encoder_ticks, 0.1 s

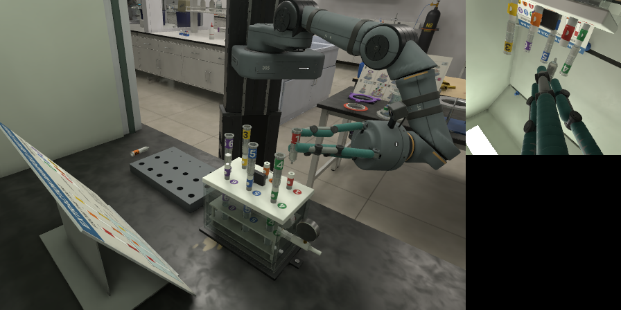R joints -13 -11 89 58 -121 136 -141, 609 -81 253, -3 -100 6, 50 -7 -86, 23. Torso joints 866. Camera 1062 -300 485, -86 17 -48, 17 98 5
1903,1922,3066,2705,674,3593,443,23,866

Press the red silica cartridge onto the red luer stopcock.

1898,1927,3089,2681,676,3584,442,0,866
